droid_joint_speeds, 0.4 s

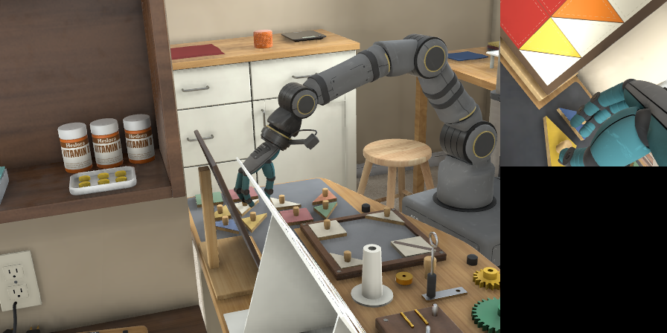R joints 2 26 1 79 -3 38 4, 620 -3 60, -1 0 -100, 100 -7 -1, 22, tips 12 22 105, 20 57 106, 5 57 105. Torso joints 356. Base. Camera 1101 1042 568, -38 -85 -35, -90 43 -7

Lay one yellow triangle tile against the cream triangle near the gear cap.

[0.02, 0.04, 0.00, 0.00, 0.01, -0.03, -0.02, 0.71, 0.000, 0.000, 0.000, 0.000, 0.000, 0.000, 0.000, 0.000, 0.000, 0.000, 0.000, 0.000, 0.000]
